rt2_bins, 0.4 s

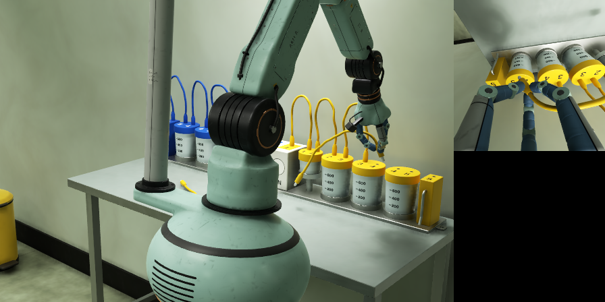R 550 2 226, 38 -1 -92, 56 79 22, 8, tips 0 -17 144, 10 3 146, -8 3 145. Base. Camera -970 -803 676, 72 64 -27, 67 -75 0

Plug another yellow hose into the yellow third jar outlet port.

0 152 122 126 164 137 168 222 128 128 128 128 128 128 128 128 128 128 128 128
